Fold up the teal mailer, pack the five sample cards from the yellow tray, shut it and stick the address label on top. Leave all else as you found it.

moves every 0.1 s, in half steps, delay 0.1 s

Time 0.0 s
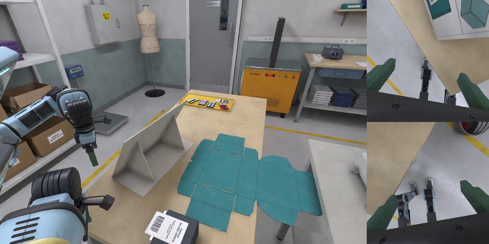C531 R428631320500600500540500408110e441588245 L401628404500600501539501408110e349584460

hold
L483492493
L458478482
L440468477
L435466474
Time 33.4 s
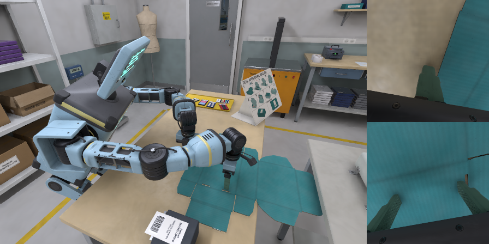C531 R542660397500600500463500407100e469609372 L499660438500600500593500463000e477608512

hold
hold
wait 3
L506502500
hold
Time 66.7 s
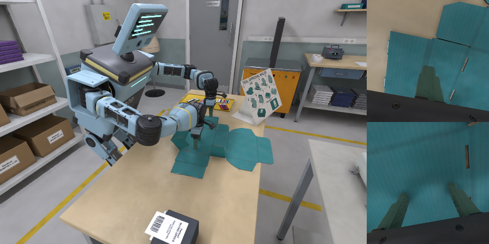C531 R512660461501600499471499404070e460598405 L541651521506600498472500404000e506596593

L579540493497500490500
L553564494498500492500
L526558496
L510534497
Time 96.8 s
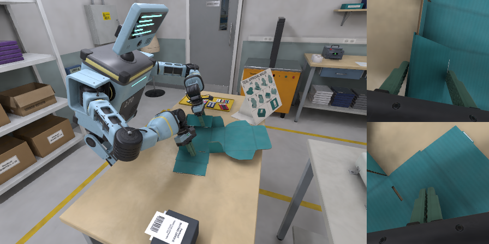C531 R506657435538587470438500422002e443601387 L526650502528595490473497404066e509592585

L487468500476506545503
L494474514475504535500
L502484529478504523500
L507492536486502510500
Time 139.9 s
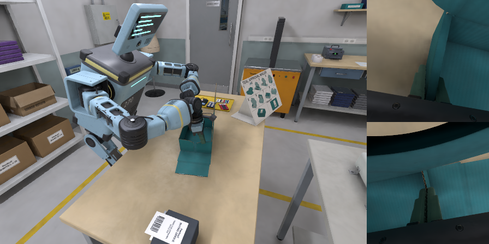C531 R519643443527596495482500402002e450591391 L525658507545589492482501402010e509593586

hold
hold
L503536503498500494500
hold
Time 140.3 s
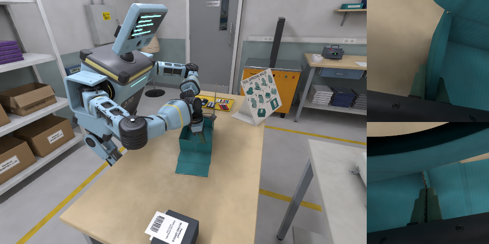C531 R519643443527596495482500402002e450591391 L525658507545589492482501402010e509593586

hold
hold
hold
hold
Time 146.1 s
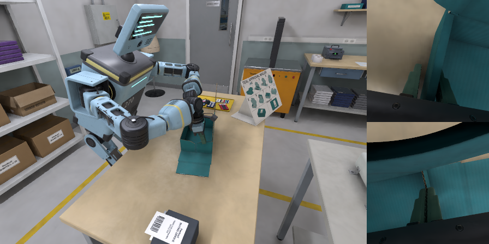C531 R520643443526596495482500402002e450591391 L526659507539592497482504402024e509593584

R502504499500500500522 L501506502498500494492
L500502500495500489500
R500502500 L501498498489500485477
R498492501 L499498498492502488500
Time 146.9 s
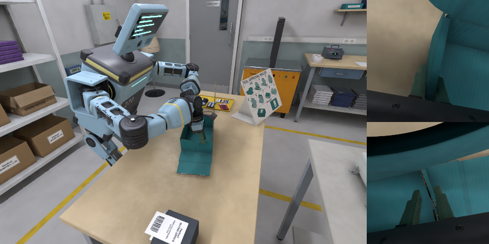C531 R519640443526596495482500402024e450589390 L526657507546588492483500402009e509593586

R466488414502500520493
R462504395504500522500
R462520395503500518500
R462530397503500516500
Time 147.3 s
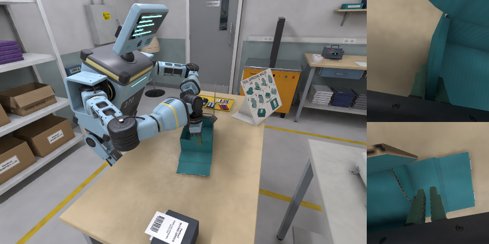C531 R512637427515599497482500402010e442587383 L526657507546588492482501402009e509593586

R464530394501500516490
R464530394501500516500
R465530404502500514500
R479518439500500508500
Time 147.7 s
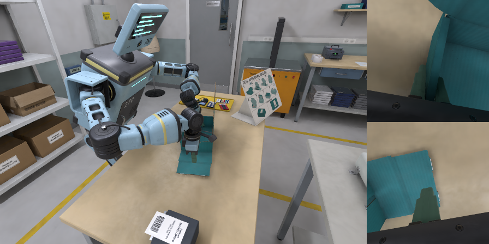C531 R504643405503600499482500402000e430588376 L526657507546588492482501402009e509593586

R494506479
L502506499
R501500502500500500500
hold
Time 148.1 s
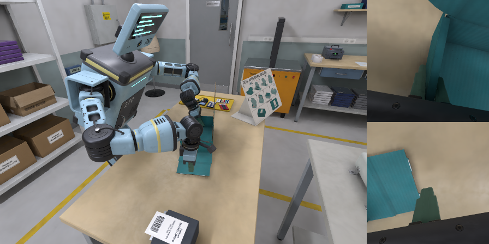C531 R501646397500600500482500402000e427589374 L526657507546588492482501402009e509593586

R502504499 L502506499497500497500
R503528503 L502506499489500499500
R504552505500498500500 L502506501483500499500
R502564508e506518506 L502506501479498500500
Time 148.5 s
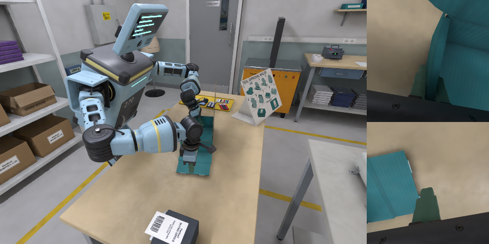C531 R501648397500600500482500402000e427590374 L526658507545589490482498402009e508593588

R502560508 L502506501480498502500
R503536511 L502506501487500500500
R504512520 L502504499
R505500524
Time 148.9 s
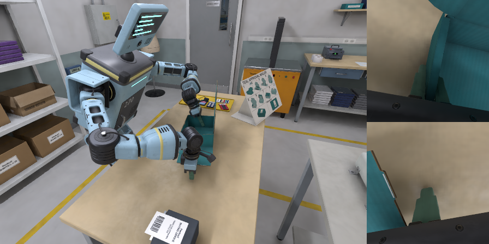C531 R501659399500600500483500401000e429594376 L526658507542588480483486403009e506594594

R503500522
R502500514 L502504499503500497500
R502502514 L501504498509500495500
R503500516 L501504496512500492500
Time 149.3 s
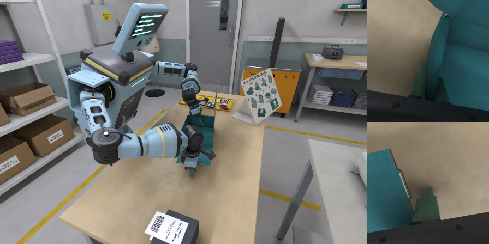C531 R502659403500600500483500402000e430594377 L526658507542589481482488402009e506594594

R503498518 L500504494510500493500
R503496518 L500506494508500493500
R504496520 L501506496506500494500
L501506496503500495500
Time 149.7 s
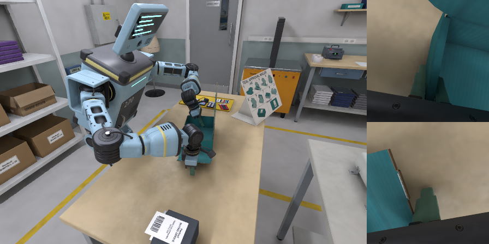C531 R503659405500600500483500401000e431594377 L526658507544589491482499402009e508593588

hold
R501500504
hold
R502500506
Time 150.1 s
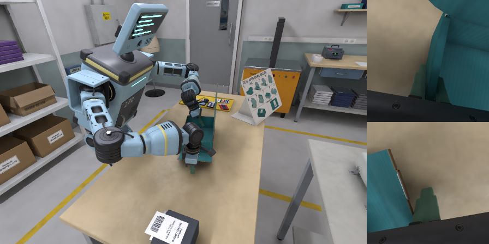C531 R503658407500600500483500401000e432594378 L526658507544589493482501402009e509593586

R506494521
R510490539500498500500
R510492547
R509498550
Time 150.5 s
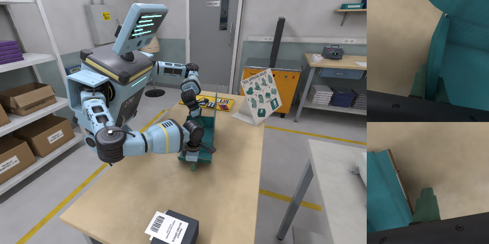C531 R504657410500600500483500401000e434594379 L526658507544589493482501402009e508593586

R508502548
R508504546
R505496530
R502484514
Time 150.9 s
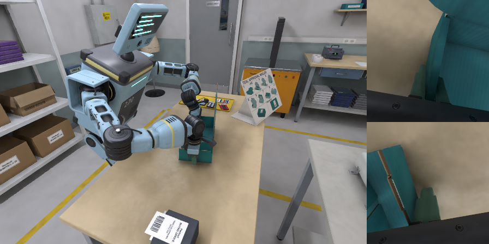C531 R506657420500600500484500401000e439595382 L526658507544589493482501402009e509593586

R503470510
R503460511500500500510
R505454517500500500508
R504454522500500500524
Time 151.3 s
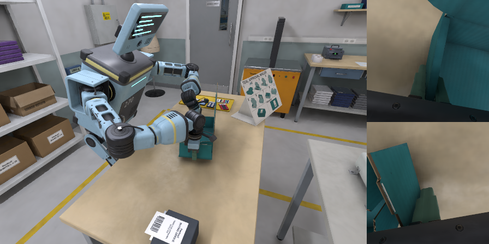C531 R506651423500600500483500401001e440593383 L526658507544589493482501402009e508593586

R505456524
R504460522500500500540
R505470524500500500527
R504478526502500499532
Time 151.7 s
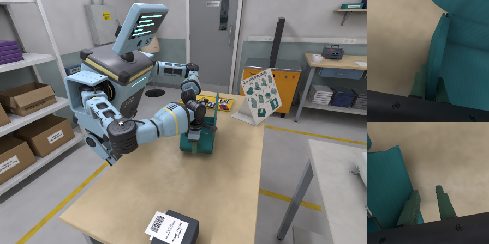C531 R507642427500600500483500401035e443589384 L526658507544589493482501402009e509593586

R506486527506500498500
R507492529514500498508
R506502534526500496500
R507508538536500495500
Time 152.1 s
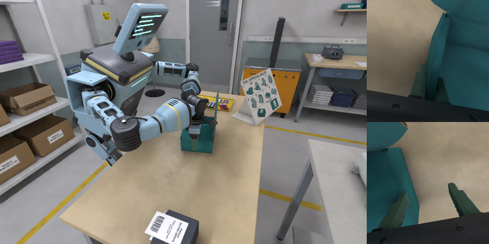C531 R508638433501600505483505402070e445589386 L526658507544589492482500402009e508593586

R507512544538500495500e483522491
R508512552534498494500
R508512546520498496500
R506510540506500498500
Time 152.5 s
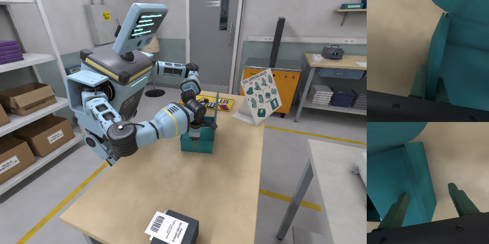C531 R509640442505596529484529406070e442593384 L526658507544589493482501402009e508593586

R507508538491502497500
R510512533476504491496
R512522519466504483500
R513532502461504474500
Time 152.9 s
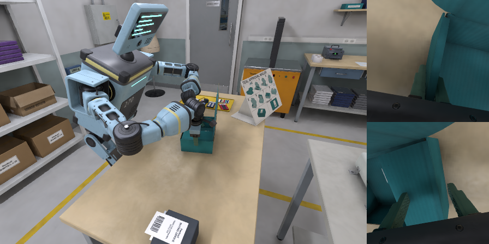C531 R511642450509597524484525404065e446594388 L526658507544589493482501402009e508593586

R513536488463504467500
R511534480470504463495
R510532472480502462500
R509532468490502466477
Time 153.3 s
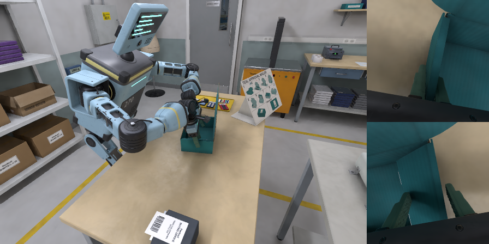C531 R513649449531595497484502401061e448594390 L526658507544589493482501402009e508593586

R503532476496500480500
R501528489498500492470
R501520496
R500518487497502503474
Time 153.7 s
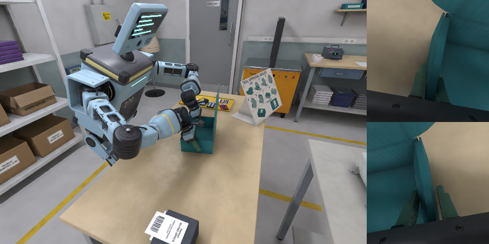C531 R515654445547588494484501401026e444598387 L526658506545589493483501402009e509593585

R499520490
hold
hold
hold
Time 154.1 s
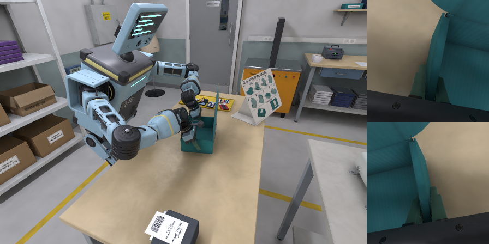C531 R514654444547588492483500401009e443598386 L526658507545589493483501402009e509593586

hold
R501520502
hold
hold
R501522504503498503507
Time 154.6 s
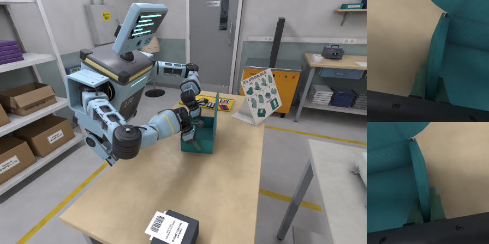C531 R514654444547588491483499401008e443598386 L526658507545589493483501402009e509593586

R501524504
R501524504502500501507
R501522504
R499520502
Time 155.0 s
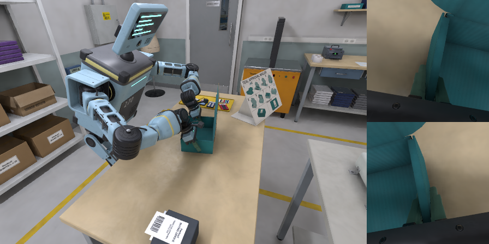C531 R515655444547588491483499401009e443599387 L526658507545589493483501401009e509593586

hold
R499516502
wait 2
R499522502
R499526502
R499530502
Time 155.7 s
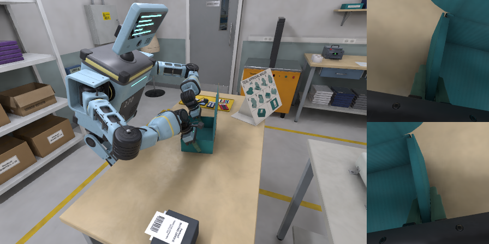C531 R515656444547588491483499401009e443599387 L526658507545589493483501401009e509593586

R501532502
R501532502
hold
hold
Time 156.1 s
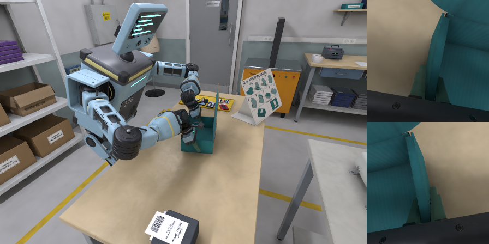C531 R514657444546588492483499401009e443599387 L526658507545589493483501401009e509593586

hold
hold
R501524502500498500510
R501516502500500500521 L502504501
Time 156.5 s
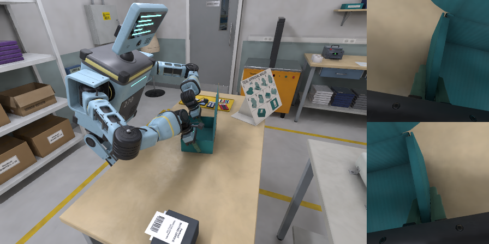C531 R514657444546588492483500401009e443599387 L526658507545589493483501401009e509593586

R502508499 L502502501499500496500
R498492499 L502500501
R476448503
R454402506
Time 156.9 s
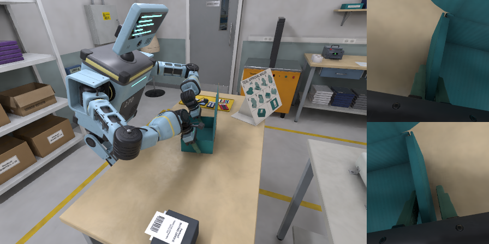C531 R514656444545589492483499401030e443599387 L526658507545589493483501401009e509593586

R449380490499502498500
R457382469500504500500e468432464
R469402440501506502500
R477434419501510502500
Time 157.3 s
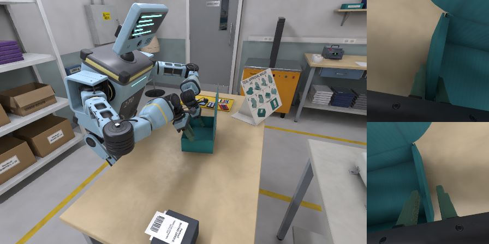C531 R504633441547588491481500402030e438587380 L526658507546589493483501401009e509593586

R480506414500514500500
R482568426500514500500
R489564455501510502500
R495524485
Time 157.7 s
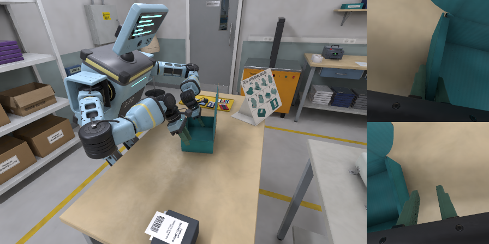C531 R499632425545588487473500404030e425586373 L526658507546589493483501401009e509593586

hold
hold
R500500500
hold
hold
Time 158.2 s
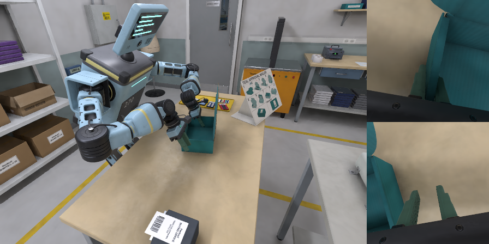C531 R499635423545588487471500404030e423587372 L526658507545589493483501401009e509593586

R499498502
hold
hold
hold
L508476520499502498500
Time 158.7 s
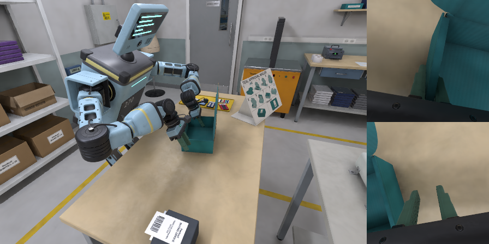C531 R499635423545588487471500404030e423587372 L526658507545589493483501401009e509593586

L518456545
L528462565499504498500
L532486578
L534496586500504500500
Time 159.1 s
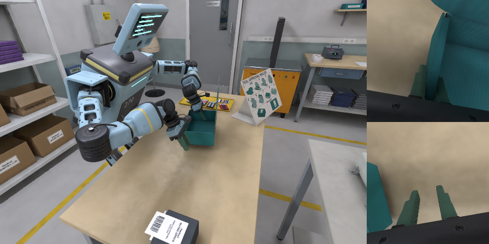C531 R499635423545588487471500404030e423587372 L530651517546588492480502402009e507589595

R500500500 L535496588
L534496586498504501500e457482580
L534498586498504499500e454482575
L536498585499504498500
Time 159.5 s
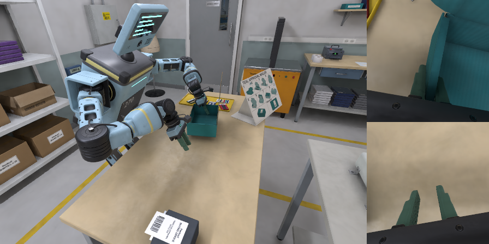C531 R499635423545588487471500404030e423587372 L538651536546588491477501403009e499586613

L533500580
L520510550
L507522517
L502530499
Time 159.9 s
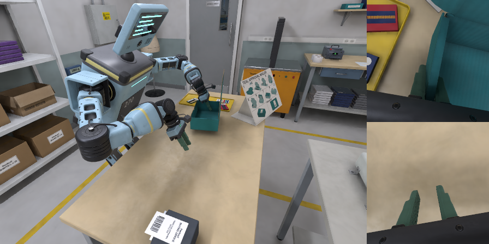C531 R499635423545588487471500404030e423587372 L543652550546588490476502403009e490584625

L499530498
L500522500498502501500
L500514500498502501510
L500506500500500500506
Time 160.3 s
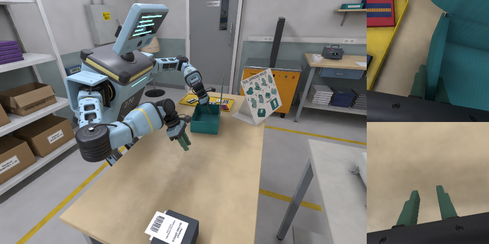C531 R499635423545588487471500404030e423587372 L543657550546588489475501403009e491587624

hold
hold
L500504500500500500515
hold
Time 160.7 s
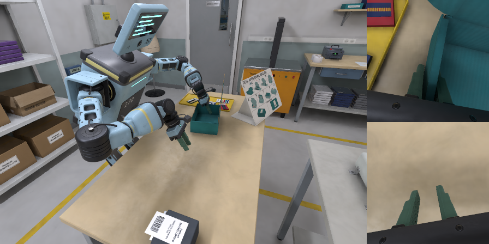C531 R499635423545588487471500404030e423587372 L543658550546588490475501403015e491587624

hold
hold
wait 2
L479462506
L459420510
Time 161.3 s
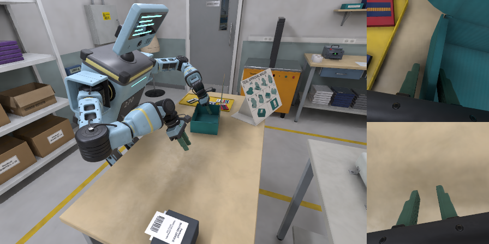C531 R499635423545588487471500404030e423587372 L543658550545589490475501403030e491587624

L454400512
L454400514
L463398517502500499500e473460527
L476406516
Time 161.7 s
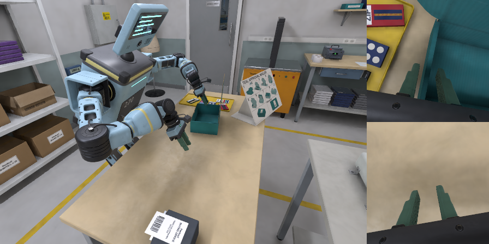C531 R499635423545588487471500404030e423587372 L534638552546588489476501403030e485581631

L494458502
L511512488
L513526488
hold
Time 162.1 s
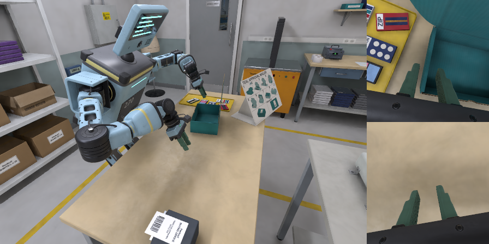C531 R498635423545588487471500404030e423587372 L533629553546588490476502403030e483577632

L500500500
hold
hold
hold
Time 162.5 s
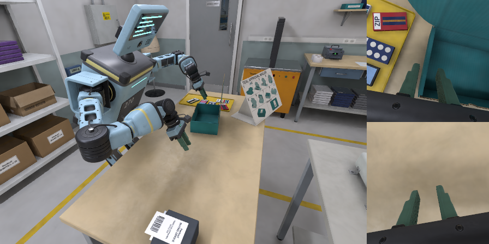C531 R499635423545588487471500404030e423587372 L533630552546588490476502403030e484577631

hold
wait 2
L500498500 B500502500
B501506502
L501500502 B502512503
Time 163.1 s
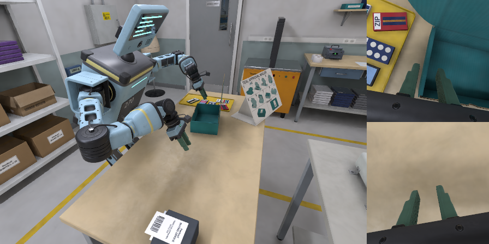C531 R499635423545588487471500404030e423587372 L533630552546588490476502403030e484577631

B502519505
B502525506
B503529507
B503532508
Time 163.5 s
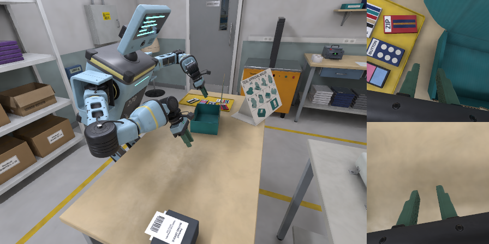C531 R503635431545588487472500404030e428587380 L536630561546588491477502403030e486577640

B503534509
B503535509
B504534508
B504531508
